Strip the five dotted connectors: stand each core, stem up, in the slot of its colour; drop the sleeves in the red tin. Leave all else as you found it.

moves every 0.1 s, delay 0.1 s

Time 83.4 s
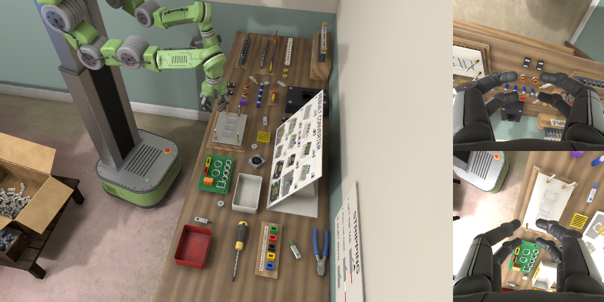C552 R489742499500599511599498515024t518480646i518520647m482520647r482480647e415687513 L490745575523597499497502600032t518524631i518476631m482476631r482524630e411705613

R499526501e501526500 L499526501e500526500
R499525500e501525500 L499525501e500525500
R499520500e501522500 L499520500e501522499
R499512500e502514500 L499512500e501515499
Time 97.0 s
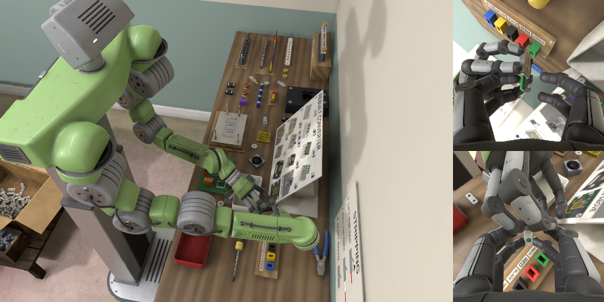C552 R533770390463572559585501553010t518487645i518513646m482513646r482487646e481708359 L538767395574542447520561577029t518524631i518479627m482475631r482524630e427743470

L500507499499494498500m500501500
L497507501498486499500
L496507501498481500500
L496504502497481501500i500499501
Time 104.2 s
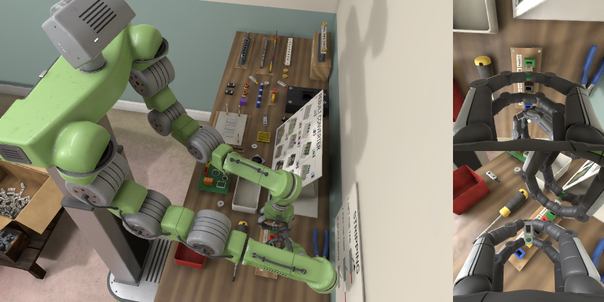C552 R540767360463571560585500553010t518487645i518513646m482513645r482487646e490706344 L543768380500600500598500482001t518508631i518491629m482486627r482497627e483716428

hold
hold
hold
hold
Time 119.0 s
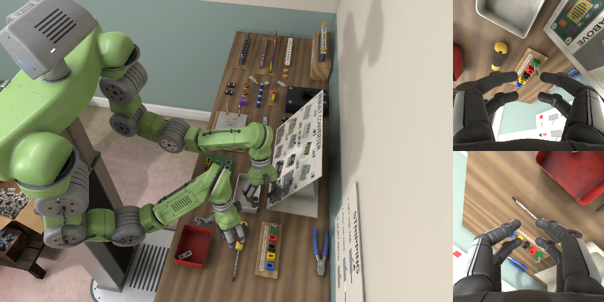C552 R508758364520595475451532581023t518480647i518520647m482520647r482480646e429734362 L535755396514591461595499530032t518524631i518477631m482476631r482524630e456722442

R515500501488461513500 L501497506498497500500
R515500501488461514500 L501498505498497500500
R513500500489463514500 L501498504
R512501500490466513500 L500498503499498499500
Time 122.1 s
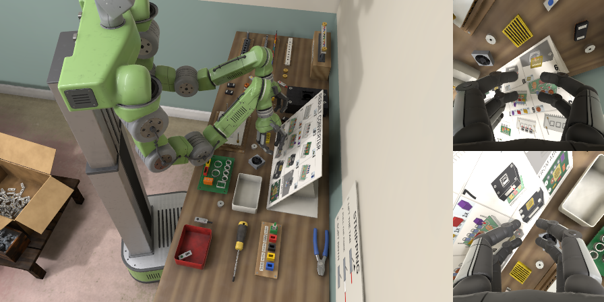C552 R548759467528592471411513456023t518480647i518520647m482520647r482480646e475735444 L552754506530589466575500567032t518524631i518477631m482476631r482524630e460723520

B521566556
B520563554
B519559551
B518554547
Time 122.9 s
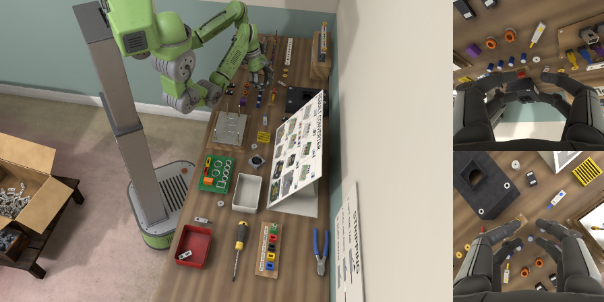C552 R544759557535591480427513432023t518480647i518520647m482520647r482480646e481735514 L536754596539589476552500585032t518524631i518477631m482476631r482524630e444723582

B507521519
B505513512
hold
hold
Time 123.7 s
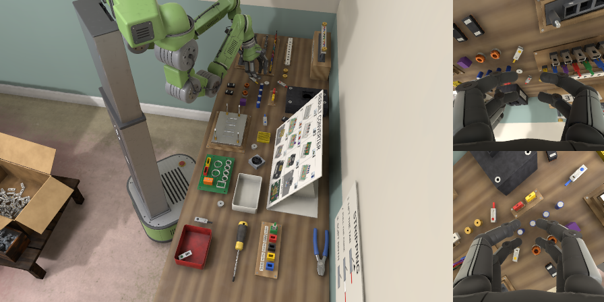C552 R540759574536592482432513428023t518480647i518520647m482520647r482480646e480735528 L530753612540589479547500588032t518524631i518477631m482476631r482524630e438723594

R505500504501500502500
R515502506503500505500e514491508
R529504512505500510500
R541506518507500513500
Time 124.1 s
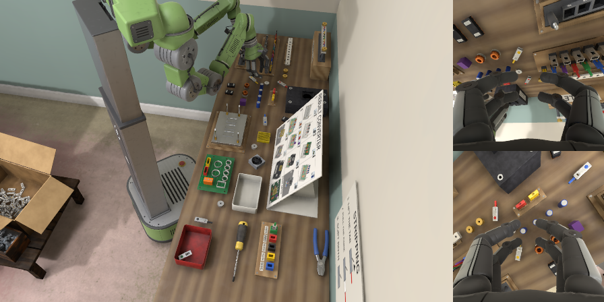C552 R543759576533593483431512428023t518480647i518520647m482520647r482480646e482734529 L529753613541589478547500588032t518524631i518477631m482476631r482524630e438723594

R551508523509501516500e551467520 Le501501500
R554510525510501517500
R547517521510500515500
R534524515508500511500
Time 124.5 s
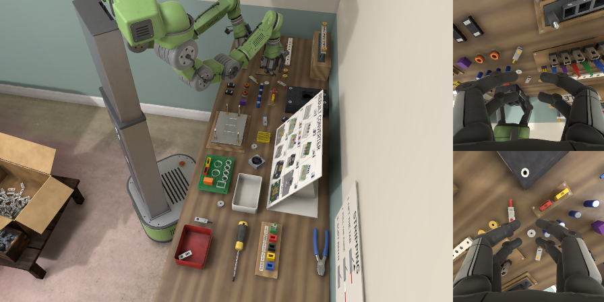C552 R562763586510599493428502430023t518480647i518520647m482520647r482480646e502720538 L530754613541589479547500588032t518524631i518477631m482476631r482524630e438723594

R518524507
R505518501503500500500
R499510499
R498503499
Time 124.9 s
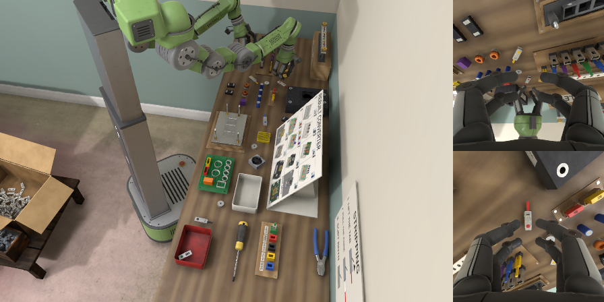C552 R572773591499600499428499430023t518480647i518520647m482520647r482480646e513712541 L530754612540589478547500588032t518524631i518477631m482476631r482524630e438723594

hold
hold
hold
hold
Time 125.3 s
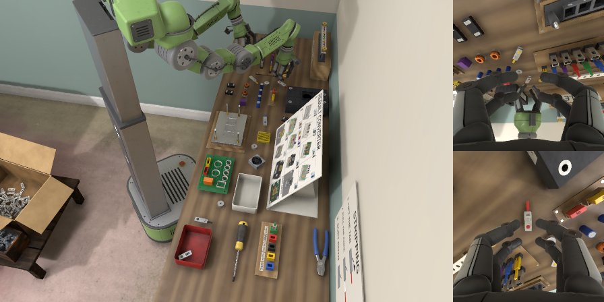C552 R571774591500600500428500430023t518480647i518520647m482520647r482480646e512713541 L530754612541589478547500588032t518524631i518477631m482476631r482524630e438723594

hold
R499505498
R501511498500501500500 L499499499
R501518498
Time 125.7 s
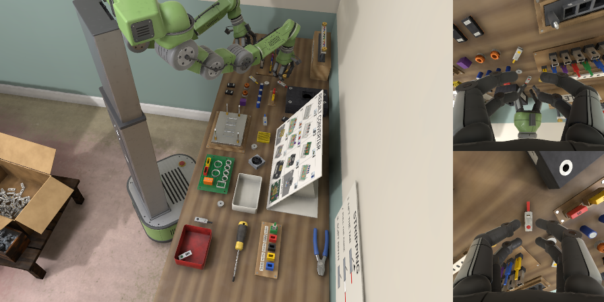C552 R571775591500600500428500430023t518480647i518520647m482520647r482480646e512714540 L530754612541589478547500588032t518524631i518477631m482476631r482524630e438723594

R501522498
R499521498
R499514499
R499507499
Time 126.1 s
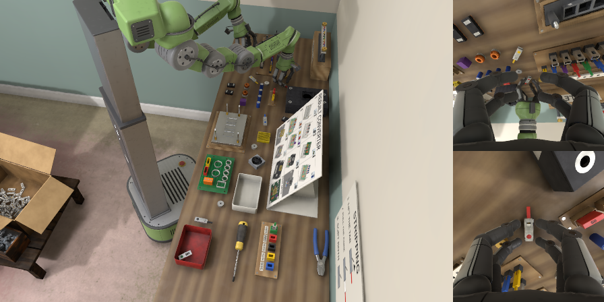C552 R572784590499600500428499431023t518480647i518520647m482520647r482480646e513714541 L530754612540589478547500588032t518524631i518477631m482476631r482524630e438723594

hold
Rt500505500i500495500m500494500r500504500
hold
Rt500505500i500494500
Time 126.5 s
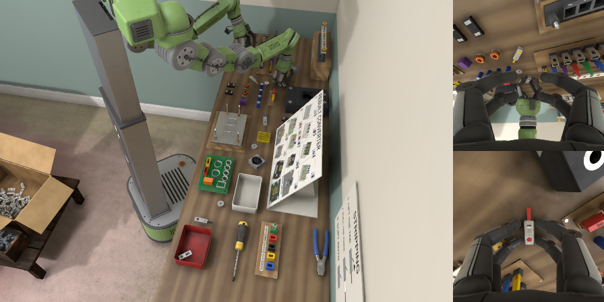C552 R572785590500600500428500431022t518481647i518519647m482519647r482480646e514713541 L530753612541589478547500588032t518524631i518477631m482476631r482524630e438723594

Rt500505500i500494500m500494500r500504500
Rt501500500i500499500m500494500r500504501
Rt500501499i500498499m500498499r500500501
Rt500510495i500484493m500485493r500513494
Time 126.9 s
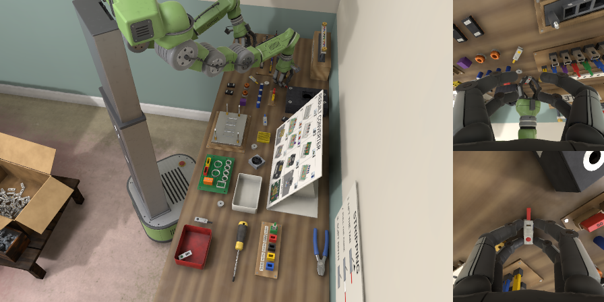C552 R572785590500600500428500431014t518485647i518516647m482514647r482484647e514713541 L530753612541589478547500588032t518524631i518477631m482476631r482524630e438723594

Rt500520490i500472485m500473485r500526486
Rt500526486i500464478m500465478r500535478
Ri500465480m500466480r500534481
Rt500525487r500533481
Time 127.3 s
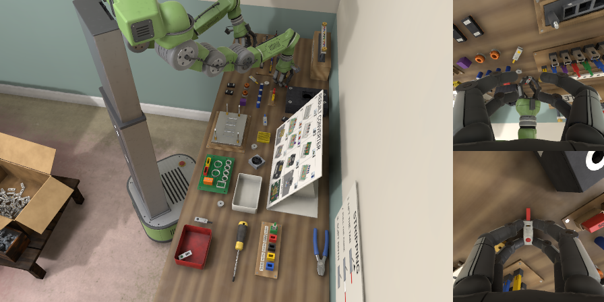C552 R573786591500600500428500431010t518487646i518513646m482512646r482486645e514713541 L530754612540589478547500588032t518524631i518477631m482476631r482524630e438723594

hold
hold
R498492499500502500500 L499499500
R498483499500504501500 L500498501499500500500
R498468500501508503500 L500496502498499499500
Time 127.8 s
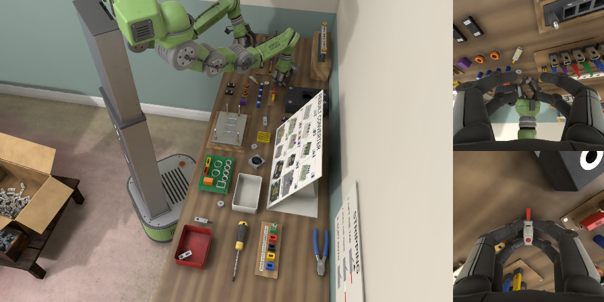C552 R572784590500600500426500432010t518487646i518513646m482512646r482486645e513714541 L530753613540589478547500588032t518524631i518477631m482476631r482524630e438723594

R494459500502513505500 L499495503497498499500
R483460503502523509500 L499494505496498499500
R470468506501533513500 L500493507495498499500
R464477508499538515500 L501491508494497499500
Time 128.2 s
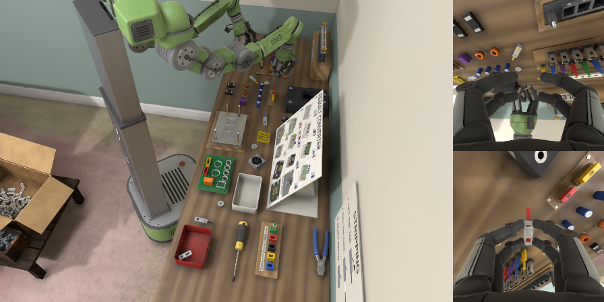C552 R568769592491600504412494454010t518487646i518514646m482512646r482486645e514711540 L530752614542587475545504589032t518524631i518477631m482476631r482524630e439722595

R463485509497539517500 L502490510493496499500
R465489508496540518500 L502490510492496499500
R467490507494540519500 L501490510492497499500
R468490507492538520500 L501491508493497499500
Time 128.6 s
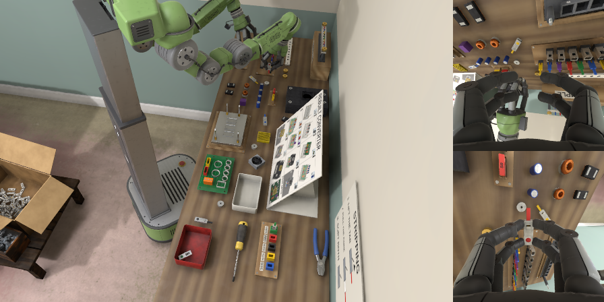C552 R553763596473596510405472509010t518487646i518514646m482512646r482486645e511707539 L531748619545583468540514591032t518524631i518477631m482476631r482524630e440719599

R468490507491537520500e499490499 L500492507495497499500e503498505
R469491506490534520500 L500493506496498499500
R473492505490530518500e499500499 L500494504496499499500
R480494504492522514500e500504500 L500496502
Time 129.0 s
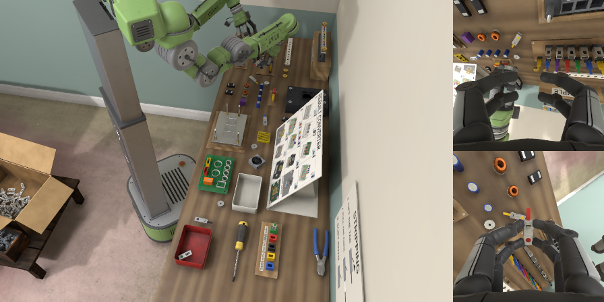C552 R539759599454587517433454558010t518487646i518514646m482512646r482486645e509702538 L532744622547580463537520591032t518524631i518477631m482476631r482524630e441717602

R487497502494513509500e501504501 L500498501499499500500
R493498501497506505500e502500502
Re502500502
L499499499
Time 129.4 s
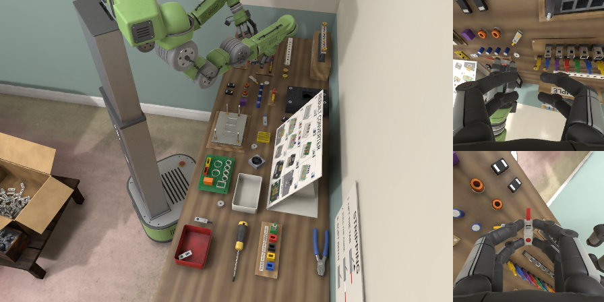C552 R535758600448583519449452572010t518487646i518514646m482512646r482486645e508704538 L532744622547579462537522591032t518524631i518477631m482476631r482524630e442717603

hold
B500499499
B496494495
R499499498 B490485487
B483474477
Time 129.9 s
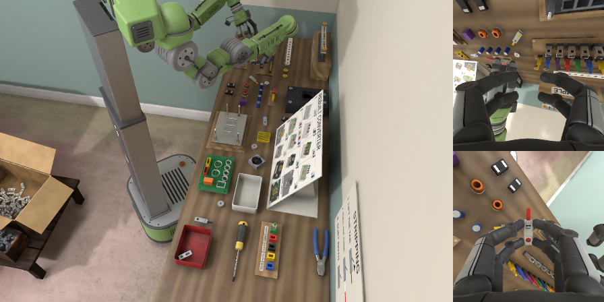C552 R535758599448583519450452572010t518487646i518514646m482512646r482486645e509703536 L532744621547579461537522590032t518524631i518477631m482476631r482524630e442717602

B477464468
B472456461
B467450455
B464446452
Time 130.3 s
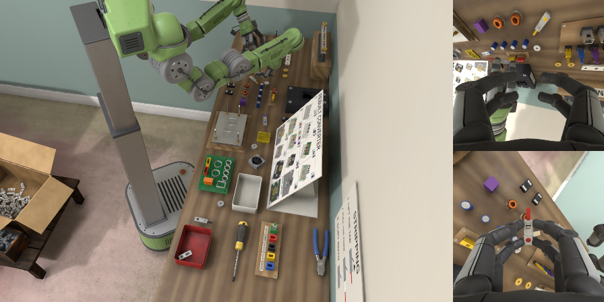C552 R540758571450583524456452576010t518487646i518514646m482512646r482486645e508704511 L539744594544579458545522587032t518524631i518477631m482476631r482524630e448717583

B464446451
B465448452
B467451455
B471456460
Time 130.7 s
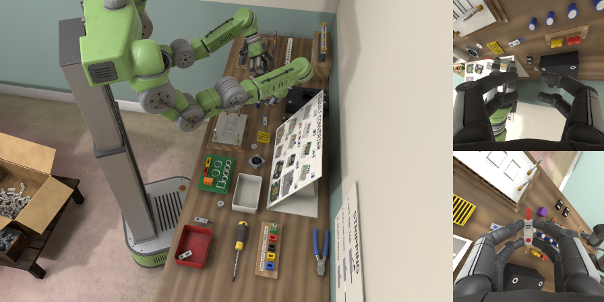C552 R543757525454583531468452581010t518487646i518514646m482512646r482486645e503704471 L545744547537580452557521580032t518524631i518477631m482476631r482524630e453717551

B476463467
B482473476
B490483486
B496492493
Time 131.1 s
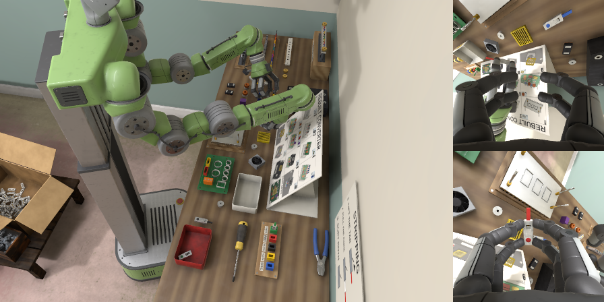C552 R541757493457583536476451584010t518487646i518513646m482512646r482486645e495704444 L545743514532580449564521574032t518524631i518477631m482476631r482524630e454717528

B498492493
B497483486
B494470477
Ri501466480r501533480 B491458468
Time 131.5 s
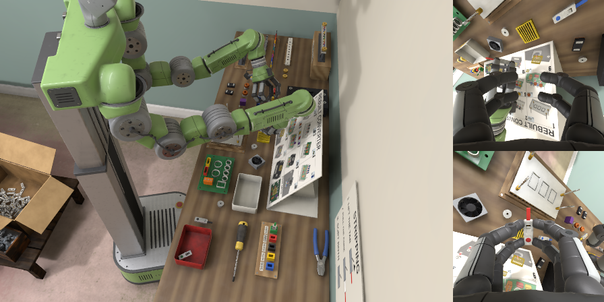C552 R541758487458584536478453585010t518487646i518514646m482512646r482486645e494703436 L547744509530579447566522571032t518524631i518477631m482476631r482524630e456717521

B489449461
B487442456
B486439454
B486438453
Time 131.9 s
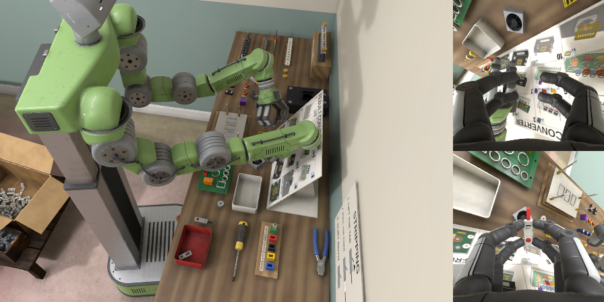C552 R542758448463583541488452587010t518487646i518514646m482513646r482486645e489704405 L549744469525580445574521564032t518524631i518477631m482476631r482524630e460717494

B486440453
B487444456
B488449460
B490457467
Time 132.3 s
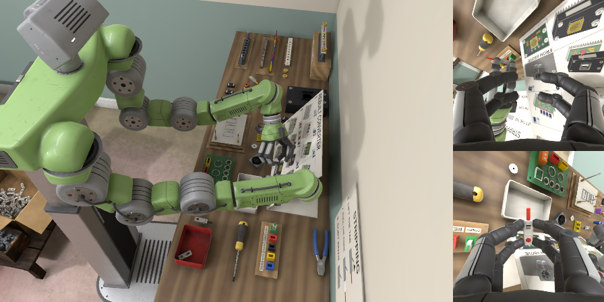C552 R537758404468583546500452588010t518487646i518514646m482513646r482486645e479704368 L547744423517580442582522553032t518524631i518477631m482476631r482524630e462717460

B493467474
B496479483
B498490492
hold
